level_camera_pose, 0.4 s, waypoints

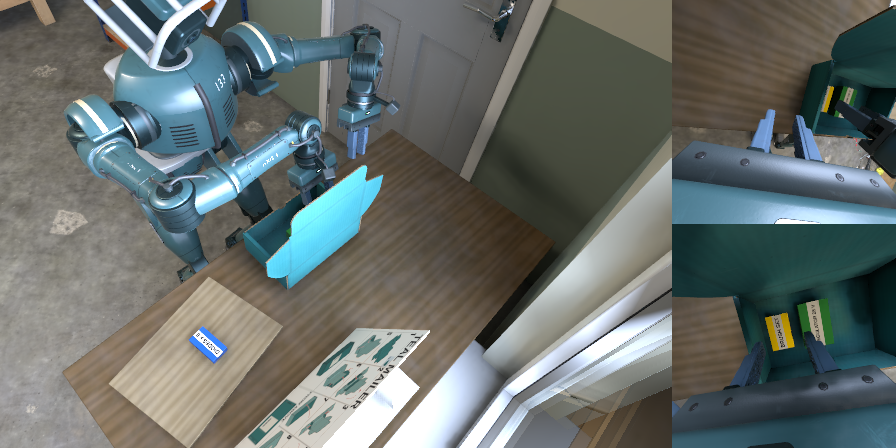R 8 882 670, 20 96 -20, -71 0 -70, 55. L 96 845 805, 0 93 -37, -68 -27 -68, 26. Base. Camera 986, 4 82 57, 100 -5 0
R502720417520596480429500430055 L524711451500593463432473432026 B500500500

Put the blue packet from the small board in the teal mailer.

R476716393520596480429500430055
